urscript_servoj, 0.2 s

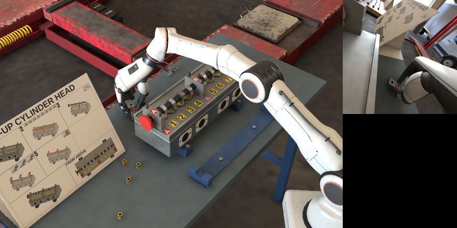R joints 44 59 46 17 75 -100, 705 -438 29, 0 0 -100, 93 37 0, 4, tips 21 48 176, 22 85 178, 9 62 98, -14 57 87, -30 57 78. Torso joints 416. Base. Camera 478 805 1178, 5 -73 -68, -100 -7 0
servoj([0.7645, 1.0269, 0.7973, 0.2934, 1.3069, -1.7453])
rq_move(248)
set_thumb([0.021, 0.048, 0.176])
set_index([0.022, 0.085, 0.178])
set_middle([0.009, 0.062, 0.098])
set_ring([-0.014, 0.057, 0.087])
set_little([-0.030, 0.057, 0.078])
set_torso([0.416])
set_base([0.000, 0.000, 0.0000])

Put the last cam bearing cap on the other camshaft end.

rq_move(255)
set_thumb([0.023, 0.068, 0.170])
set_index([0.025, 0.066, 0.171])
set_middle([0.009, 0.062, 0.094])
set_ring([-0.014, 0.058, 0.083])
set_little([-0.030, 0.058, 0.075])
